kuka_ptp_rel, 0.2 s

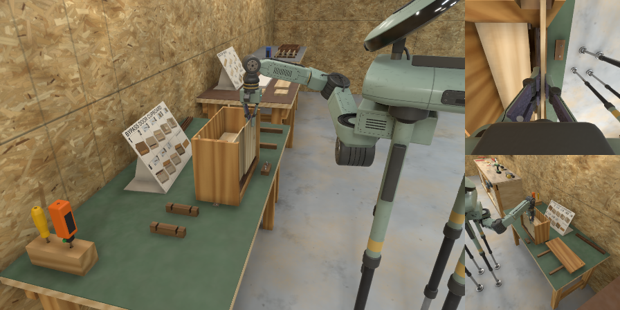R joints 71 108 -72 99 113 -104 112, 672 -137 240, -1 2 -100, -98 -21 0, 5. Torso joints 603. Base. Camera 125 1040 731, 43 -79 -45, -88 -47 -2

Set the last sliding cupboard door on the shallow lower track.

PTP_REL {A1 0.12, A2 -0.39, A3 -0.24, A4 0.53, A5 -0.34, A6 0.32, A7 0.19}
GRIP(0.0)
